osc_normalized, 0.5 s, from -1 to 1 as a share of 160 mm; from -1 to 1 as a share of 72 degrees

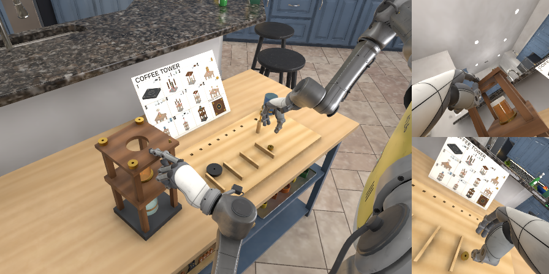R 461 -415 144, -1 0 -100, 90 -43 -1, 38, tips 14 24 134, 26 78 136, 6 77 136, -11 43 71. L 568 89 252, 87 6 -49, -49 -5 -87, 0, tips 27 -85 102, 31 -118 132, 5 -44 70, -11 -40 63. Base. Camera 186 463 836, 42 -64 -65, -83 -56 2

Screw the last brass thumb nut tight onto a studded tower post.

[-0.045, -0.068, -0.462, 0.000, 0.000, -0.005, 0.27, 0.000, 0.000, 0.000, 0.000, 0.000, 0.000, 0.000, 0.000, 0.000, 0.000, 0.000, 0.000, 0.000, 0.000, 0.000, 0.000, 0.000, 0.000, 1.00, 0.000, 0.000, 0.000, 0.005, -0.016, -0.008, 0.000, 0.000, 0.000, 0.000, 0.000, 0.000, 0.000, 0.000, 0.000]
